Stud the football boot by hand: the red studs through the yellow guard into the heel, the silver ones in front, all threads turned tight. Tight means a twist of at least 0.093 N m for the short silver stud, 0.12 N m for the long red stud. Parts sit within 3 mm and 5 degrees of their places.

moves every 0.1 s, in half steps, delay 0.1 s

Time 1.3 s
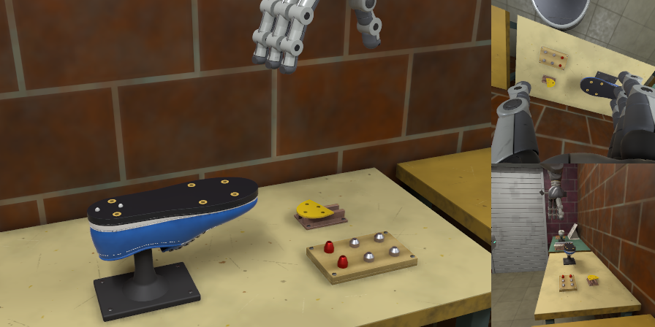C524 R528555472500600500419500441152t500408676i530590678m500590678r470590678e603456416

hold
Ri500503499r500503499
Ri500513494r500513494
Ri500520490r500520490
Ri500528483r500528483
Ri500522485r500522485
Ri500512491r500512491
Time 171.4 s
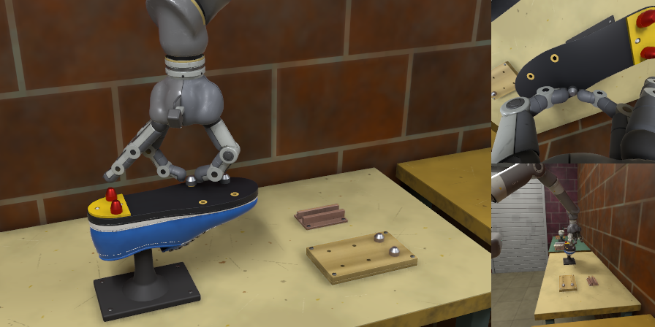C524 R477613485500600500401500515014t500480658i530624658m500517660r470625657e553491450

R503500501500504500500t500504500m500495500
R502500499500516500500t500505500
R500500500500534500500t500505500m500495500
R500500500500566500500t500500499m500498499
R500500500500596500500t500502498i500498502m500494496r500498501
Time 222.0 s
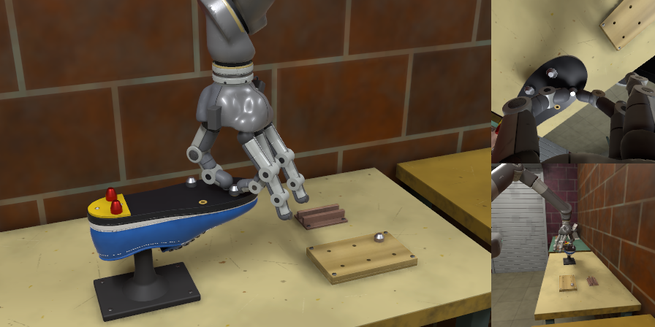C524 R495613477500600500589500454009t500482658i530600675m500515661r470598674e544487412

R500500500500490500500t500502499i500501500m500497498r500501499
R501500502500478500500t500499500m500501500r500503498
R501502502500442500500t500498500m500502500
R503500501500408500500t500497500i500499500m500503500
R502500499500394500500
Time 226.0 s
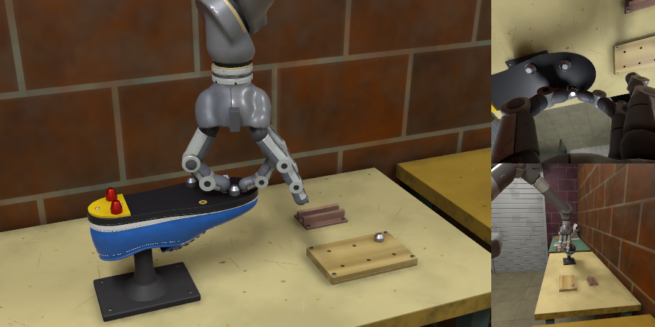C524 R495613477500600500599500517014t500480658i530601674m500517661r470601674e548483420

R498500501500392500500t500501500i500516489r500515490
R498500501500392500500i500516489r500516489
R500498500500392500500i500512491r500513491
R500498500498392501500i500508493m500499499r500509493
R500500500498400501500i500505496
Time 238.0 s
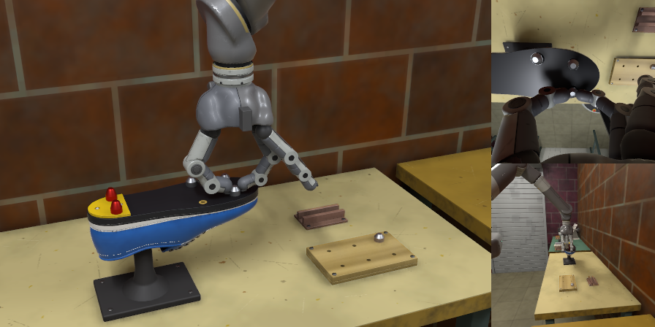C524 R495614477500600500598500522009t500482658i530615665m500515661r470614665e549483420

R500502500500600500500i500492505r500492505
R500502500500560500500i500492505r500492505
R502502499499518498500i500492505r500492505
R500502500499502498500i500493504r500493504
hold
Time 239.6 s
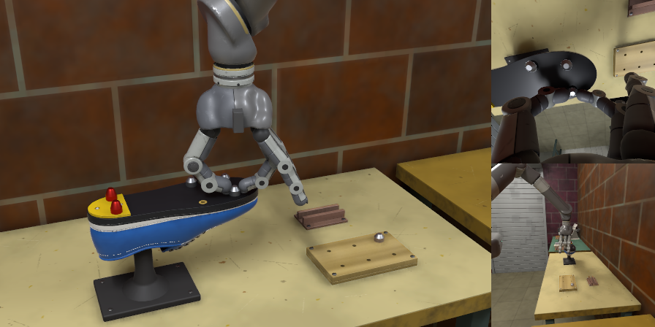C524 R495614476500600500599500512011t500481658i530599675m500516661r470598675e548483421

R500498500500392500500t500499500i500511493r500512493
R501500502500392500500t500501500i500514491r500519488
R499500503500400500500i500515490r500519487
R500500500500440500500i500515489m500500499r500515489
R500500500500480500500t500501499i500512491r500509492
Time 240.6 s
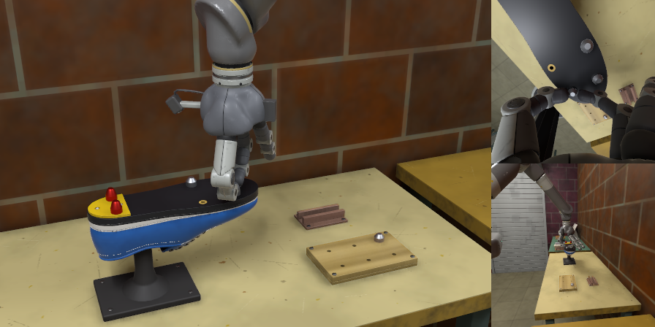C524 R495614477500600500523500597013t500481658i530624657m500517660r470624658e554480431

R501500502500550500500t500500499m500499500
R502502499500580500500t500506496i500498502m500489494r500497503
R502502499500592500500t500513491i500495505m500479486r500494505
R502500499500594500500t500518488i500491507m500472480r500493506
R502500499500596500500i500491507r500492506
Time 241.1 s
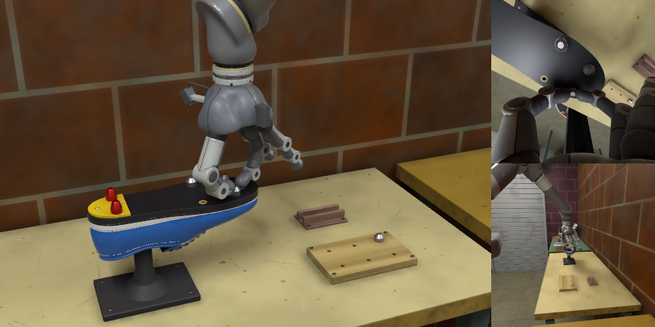C524 R495614477500600500571500570010t500482658i530623659m500515660r470622659e552481426

R502500499500594500500t500519488i500492506m500471480r500492506
R502500499500594500500i500492505r500492506
R502500499500588500500i500492505r500492505
R500500500500554500500i500492505r500492505
Ri500492505r500492505
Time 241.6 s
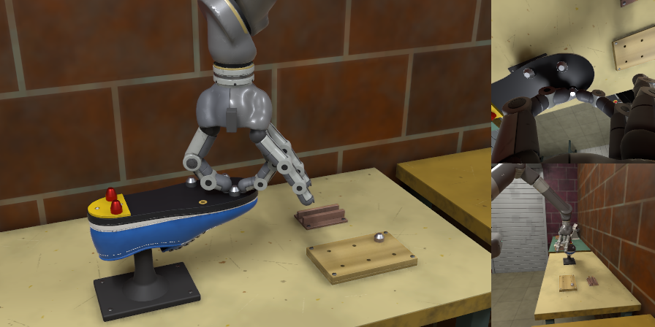C524 R495614477499600500599501488010t500482658i530609669m500515661r470610668e546484417

Ri500492505r500492505
Ri500493504r500492504
R500500500499502498500
R502500499499516498500r500496502
R502500499500530500500r500496502
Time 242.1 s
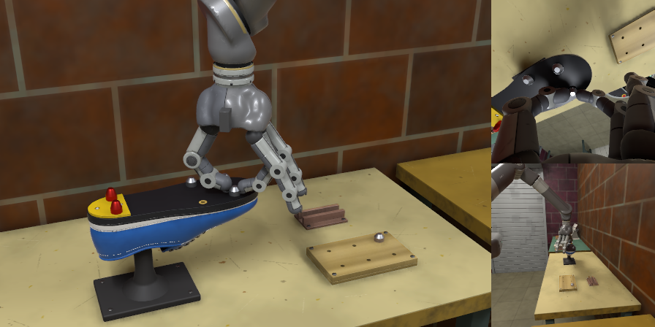C524 R495614477500600500598500481010t500482658i530599675m500515661r470599674e546485416

R502500499500534500500
R502500499500534500500
R501502502500522500500
hold
hold
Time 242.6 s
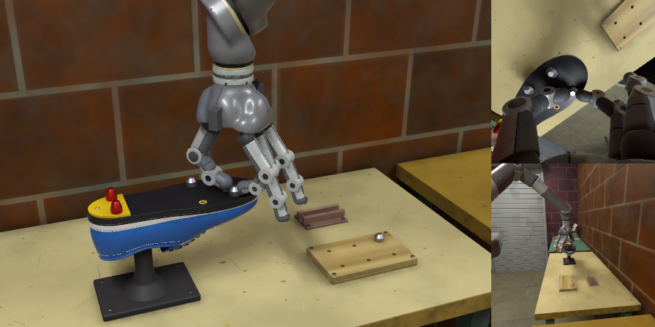C524 R495614476500600500590500456009t500482659i530598675m500515661r470595677e544487413

Rt500515491m500478485
Rt500505497m500492496
Rt500499500m500501500
Rt500498500m500502500
Rt500496500m500504500
R500500500t500495500i500502499m500505500r500502499
Ri500514492m500505500r500516491
Ri500516490m500503500r500520488
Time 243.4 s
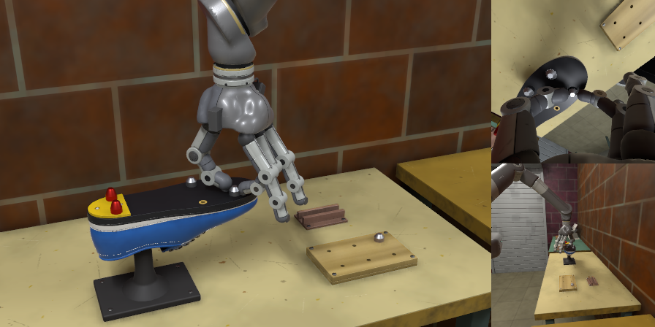C524 R495614477500600500589500455015t500479658i530598675m500518660r470595676e544487413

Ri500515490r500520488
Ri500512491r500514490
Ri500511491r500511492
R500496500i500508493
R500492500500498500500i500505495r500505496
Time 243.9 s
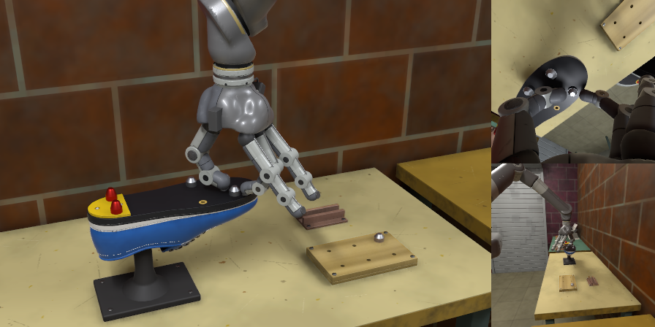C524 R495614477500600500589500455021t500477658i530619662m500521661r470618663e544487413

R502478499500488500500r500505496
R505464502500474500500i500502499
R530468513500460500500
R557482525500452500500r500502498
R577506536500448500500
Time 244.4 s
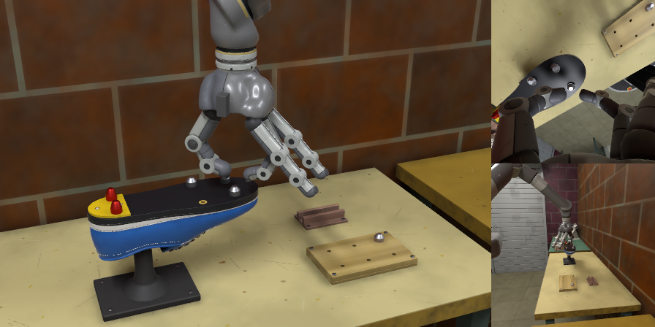C524 R498608477500600500596500472021t500477658i530626656m500521661r470623659e549482415

R585528539500446500500
R587540538499446498500r500503497
R587542538499448498500
R586542536500448500500
R584542537500448500500
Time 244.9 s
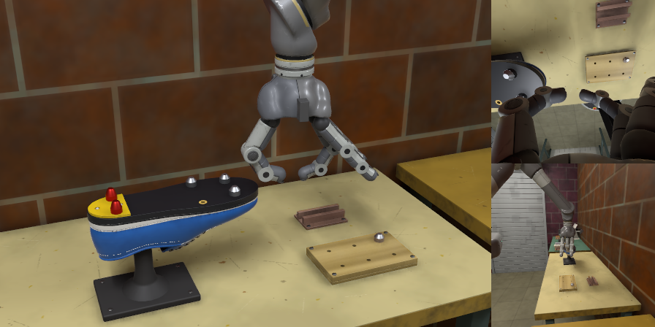C524 R518614486500600500598500518021t500477658i530625657m500521661r470623659e558476428

R584546537500448500500
R584550537500446500500
R582552536500446500500
R579554535500448500500
R571560532502448499500
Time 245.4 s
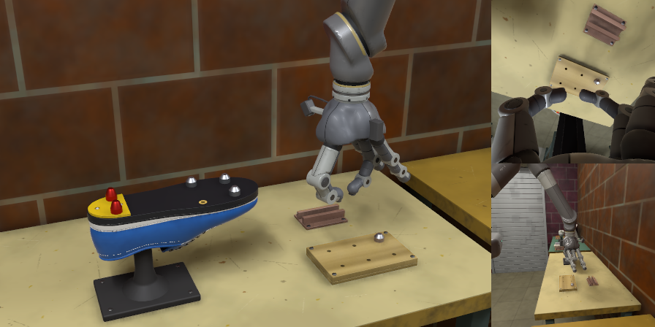C524 R544628497500600499573500568021t500477658i530625657m500521661r470623659e566477446

R565564528502446499500
R548558520500446500500
R530548513501450502500
R516536506501462502500
R507524501500478500500
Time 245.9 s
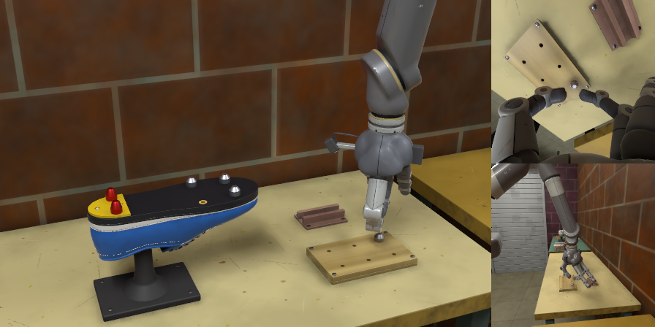C524 R559644504500600500530500595021t500477658i530625657m500521661r470622659e574485465

R501512502500490500500
R500504500
hold
hold
R500500500
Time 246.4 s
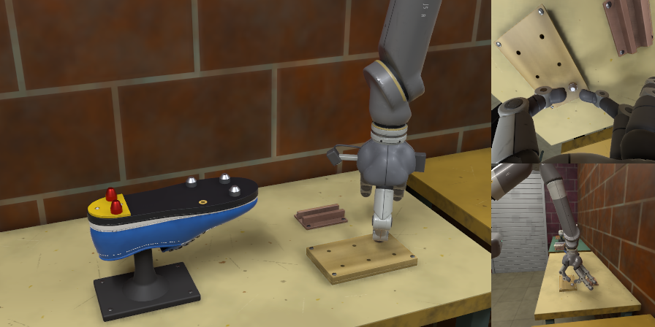C524 R560648504500600500520500598021t500477658i530625657m500521661r470622659e575487468

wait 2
R500502500
R500506500
R500512500
R500518500
R500516500
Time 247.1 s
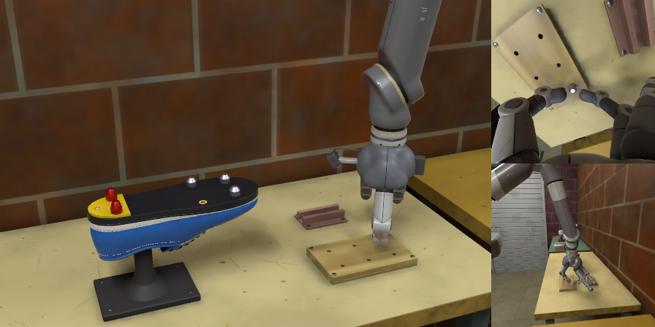C524 R560650504500600500520500598021t500477658i530625657m500521661r470622659e574489469

R501512502
R501506502
R500502500
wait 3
Rt500505500m500494500r500502498
hold
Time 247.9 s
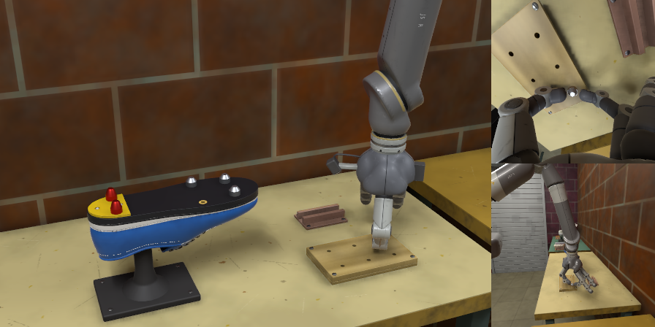C524 R560652504500600500520500598021t500477658i530625657m500521661r470622659e574491471

Rt500505500
Rt500504499m500494499
Rt500500499m500498500
Rt500501498i500499501m500496497r500502498
Ri500497503m500495497r500499500
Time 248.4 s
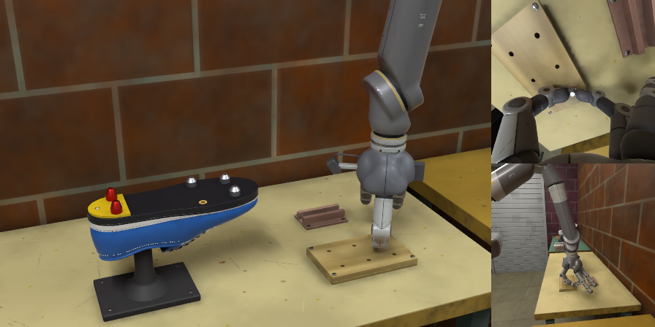C524 R560652504500600500520500598011t500481658i530625657m500515661r470621660e574491471

Rt500503498i500495504m500494497r500498501
Ri500494505r500498501
Rt500504498i500495504m500494497r500499500
R500498500t500505498i500492506m500493497r500501500
Ri500492506m500492496r500501499
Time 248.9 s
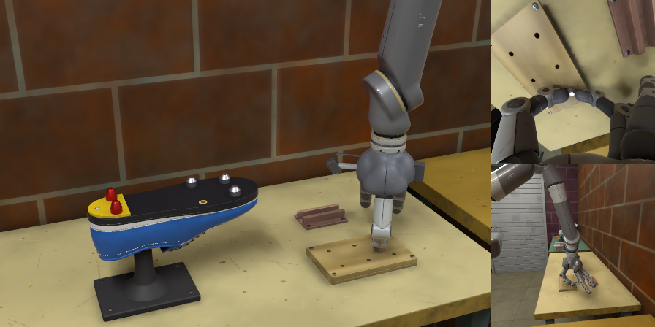C524 R560652504500600500520500598010t500481658i530619662m500514660r470614666e574491471

R500494500t500506497i500492506m500491496r500500499
R500488500t500507497i500493505m500490495r500496502
R500478500500488500500r500492505
R500468500500468500500t500508496m500489494r500492505
R500454500500446500500i500497501r500492505
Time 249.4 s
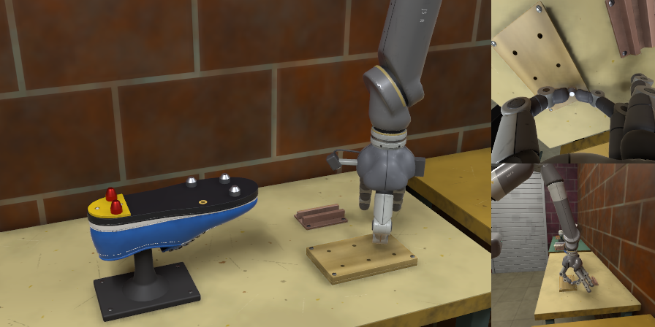C524 R560650504500600500519500598010t500481658i530608670m500514660r470611668e575488469

R500438500500424500500i500498501r500492504
R500428500500414500500i500497502r500493504
R499428498499410498500i500495503r500494503
R491430495499410498500i500496502r500495502
R479432492500410500500
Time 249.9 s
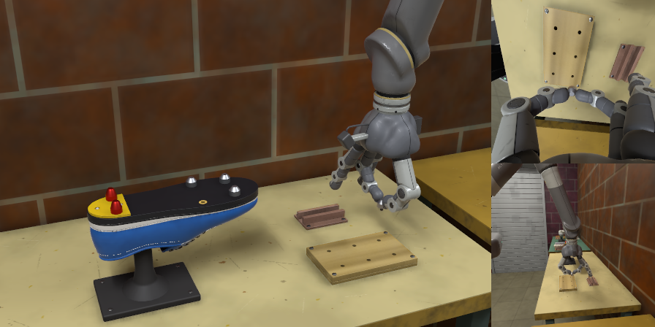C524 R560632504500600500448500585010t500481658i530604673m500514660r470598675e586477463

R468440486500412500500i500499500
R458448479499412498500i500497501
R448456477499410498500
R443462475500410500500i500496502
R442466473498412501500
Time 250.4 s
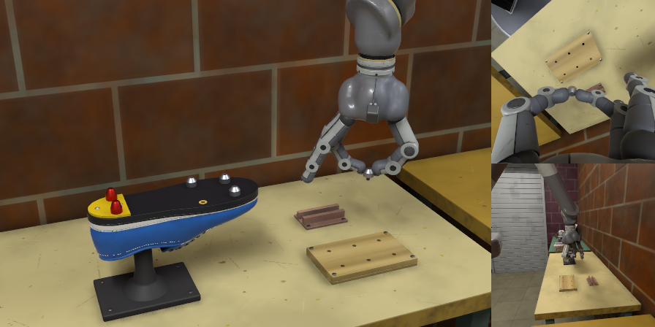C524 R550616499500600500401500515010t500481658i530598675m500514660r470595676e594469457

R440470472497412499500
R437476471500412500500
R435478472500410500500
R437480471500410500500
R437482471500412500500e493514518
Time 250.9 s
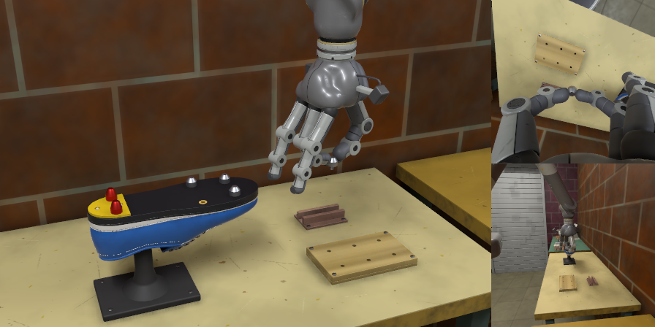C524 R535609493500600500419500441010t500481658i530596676m500514660r470595676e593469457

R436484469498412501500
R434484470498410501500
R434484470500410500500
R434486470500412500500
R434488470500424500500
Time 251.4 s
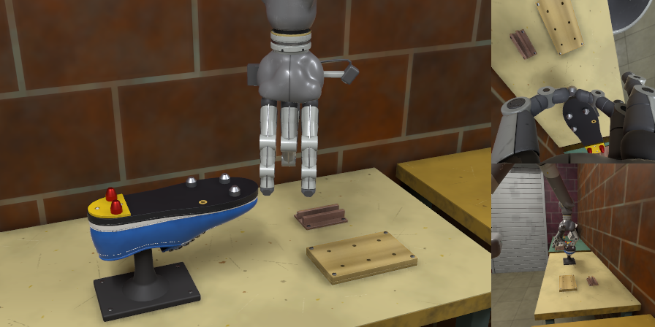C524 R517604485500600500492500400010t500481658i530596676m500514660r470595676e590474462

R434492470501448502500
R433494468501472502500
R433496468
R436500469498498501500
R441506471
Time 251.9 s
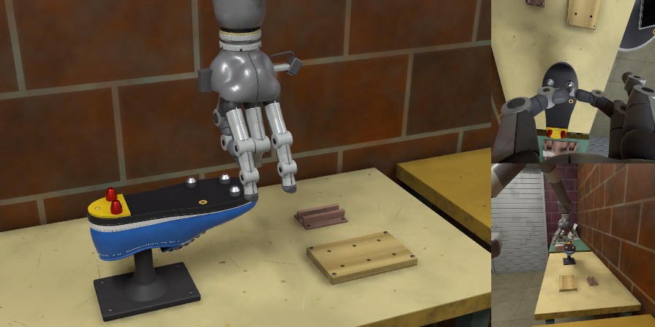C524 R496601476500600500543500410010t500481658i530596676m500514660r470595676e579480464

R450514476
R462520484
R474522490
R487522495
R495516498
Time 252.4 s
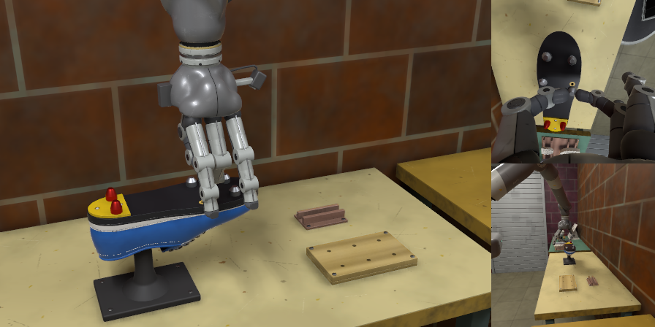C524 R484605470500600499543499410010t500481658i530596676m500514660r470595676e569487464

R499510498
R500506500
hold
hold
R502500499
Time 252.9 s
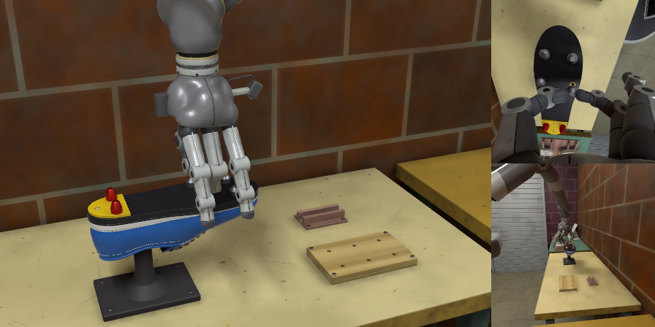C524 R483608470500600500543500410010t500481658i530596676m500514660r470595676e568489464

hold
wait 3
R500502500
R500506500
R500510500
R500510500
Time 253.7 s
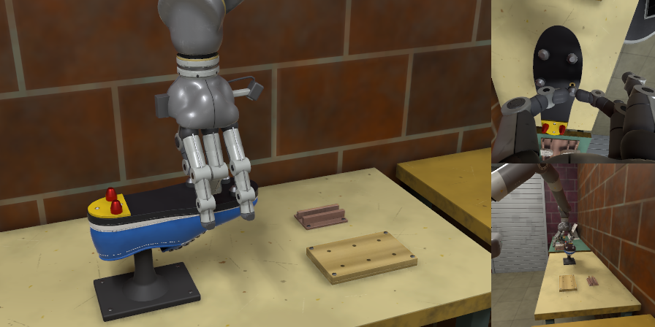C524 R483609470500600500543500410010t500481658i530596676m500514660r470595676e568489464

R500510500
R500510500
R500510500
R500510500
R502510499
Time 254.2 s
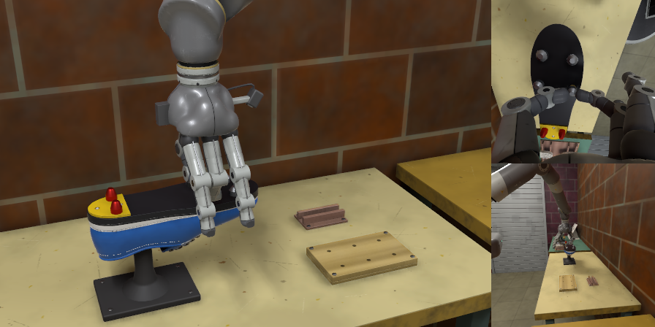C524 R483612470500600500543500410010t500481658i530596676m500514660r470595676e567490465

R502508499
R500506500
hold
hold
R500504500500508500500
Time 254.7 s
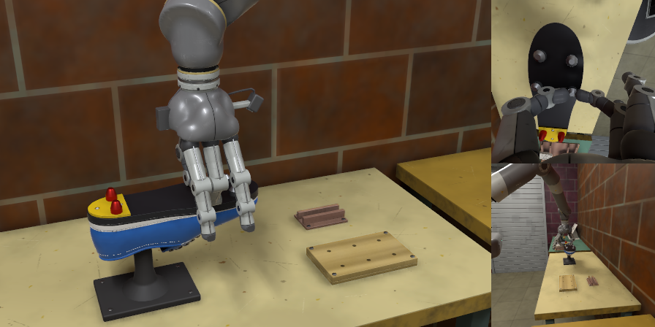C524 R483613470500600500543500410009t500481658i530596676m500514660r470595676e566491465

R500504500500520500500
R500502500500550500500
R500502500500580500500
R500502500500592500500
R500502500500594500500
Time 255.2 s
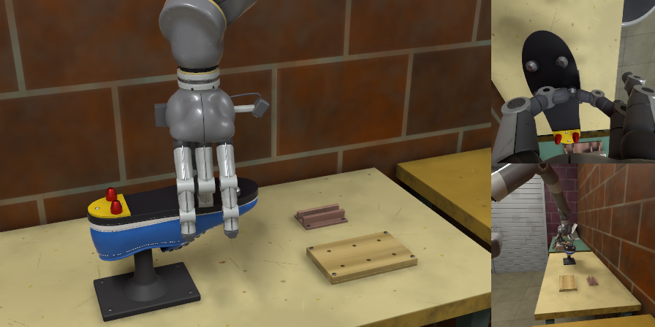C524 R483613470500600500508500400009t500481658i530596676m500514660r470595676e565489462

R501500502500596500500
R501500502500588500500
R501500502500554500500
R501500502500518500500
hold
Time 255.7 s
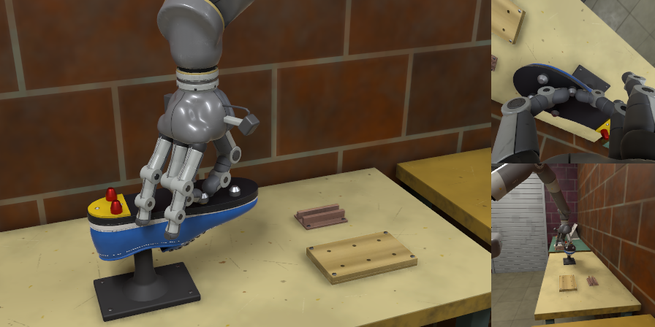C524 R483613470500600500438500422009t500481658i530596676m500514660r470595676e562487456

hold
R503500501500488500500t500504498m500494498
R503500501500470500500t500500499m500499500
R503500501500440500500t500498500m500501500
R502500499500410500500t500497500m500502500
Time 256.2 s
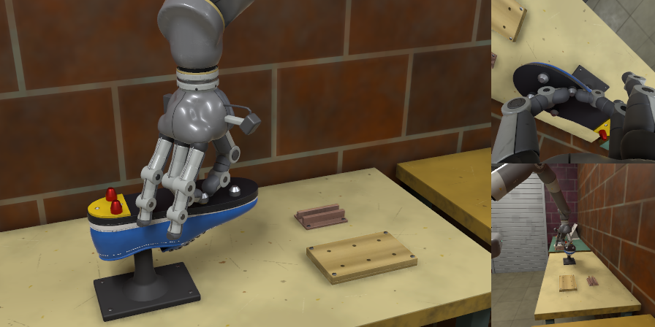C524 R483613470500600500443500417010t500481658i530596676m500514660r470595676e563487457

R500500500500398500500e512516532
R500500500500396500500t500499500
R500500500500396500500t500501500i500514492m500502500r500514493
R500500500500398500500i500520488r500520489e510518528
R502500499500396500500i500520487r500520488e521536552
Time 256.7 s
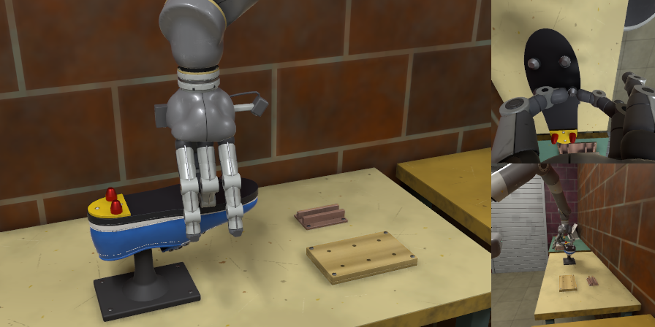C524 R483613470500600500533500406014t500479658i530598675m500516660r470597675e566490465

R503500501500394500500i500516489r500516489e530556572
R502500504500426500500i500511492r500511491e522546556
R498500501500470500500r500507494
hold
Ri500502498r500505496
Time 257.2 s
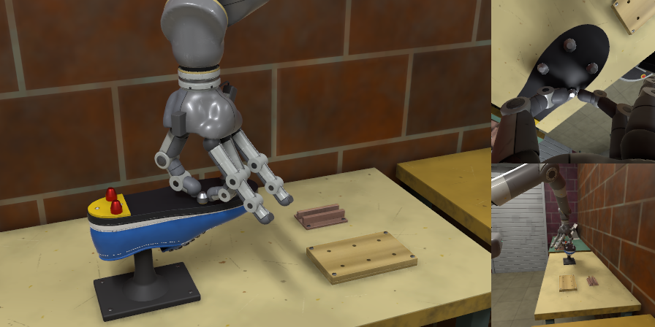C524 R483613470500600500588500452014t500480658i530623659m500517660r470621660e571500477

Rt500502500m500498500
R501500502500510500500t500505500m500494500
R500500500500522500500t500505500
R500500500500552500500t500500499m500494500e491478475
R502502499500586500500t500502498i500502498m500496497r500499501e477452443
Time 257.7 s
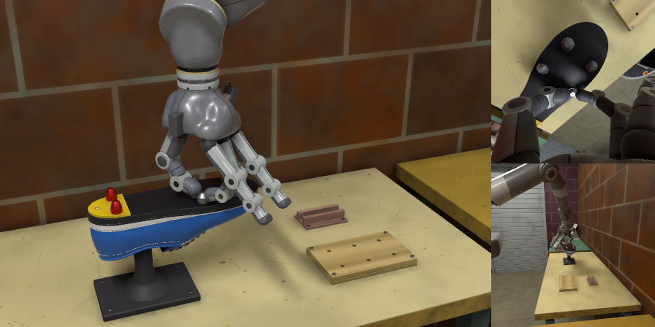C524 R483613470500600500586500448010t500482658i530622659m500515661r470625657e571500476

R500502500500602500500t500504497i500499501m500492495r500495504e469444424
R498500501500606500500t500508496i500494505m500489493r500493506
R498498501500604500500i500491507r500493506
R498498501500604500500t500508496i500491507m500488493r500492506
R498498501502602499500i500492506r500492506
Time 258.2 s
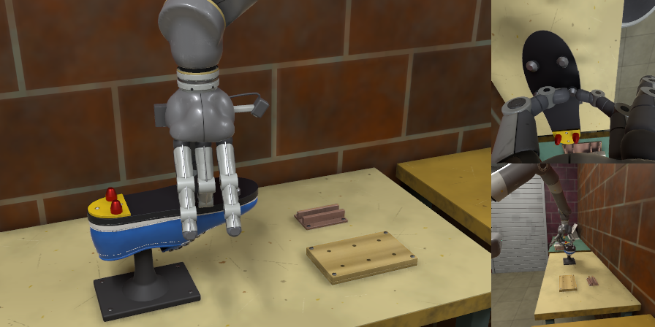C524 R483613470500600499507499400009t500482658i530617663m500514661r470619662e565489462

R498498501500602500500i500492505r500492506
R499498503500584500500r500492505
R501498502500542500500i500496503r500492505
Ri500494503r500493504
Ri500495503r500493504
